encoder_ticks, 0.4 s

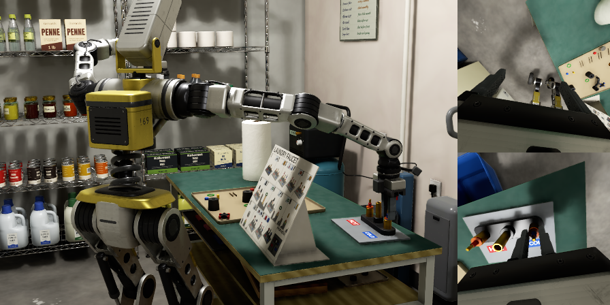R joints 71 80 -112 38 -57 61 0, 276 -728 69, 3 -3 -100, -77 -64 0, 21. L joints 125 38 -113 71 -64 99 -149, 511 264 410, 0 0 -100, 2 -100 0, 110. Torso joints 389. Base. Camera -1357 -988 581, 88 43 -19, 44 -90 -2
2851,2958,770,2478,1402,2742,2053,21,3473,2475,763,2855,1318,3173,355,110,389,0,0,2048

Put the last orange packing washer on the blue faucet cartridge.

2846,2955,770,2475,1407,2740,2051,36,3473,2474,763,2854,1318,3173,355,110,389,0,0,2048
